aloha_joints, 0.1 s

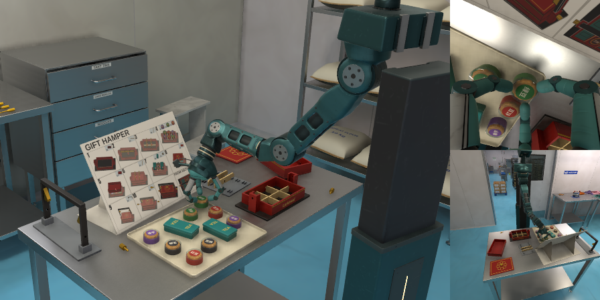R joints -21 30 65 39 -88 99, 501 234 38, 0 0 -100, 21 -98 0, 43, tips 0 -31 136, 26 15 136, -25 14 137. Torso joints 786. Base. Camera -916 1077 936, 77 -50 -40, -53 -84 4
[-0.361, 0.524, 1.130, 0.689, -1.538, 1.735, 0.29, 0.000, -0.031, 0.136, 0.026, 0.015, 0.136, -0.025, 0.014, 0.137, 0.786, 0.000, 0.000, 0.000]

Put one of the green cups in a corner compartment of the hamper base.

[-0.312, 0.477, 1.287, 0.700, -1.586, 1.850, 0.19, 0.000, -0.027, 0.135, 0.022, 0.012, 0.134, -0.019, 0.011, 0.134, 0.786, 0.000, 0.000, 0.000]
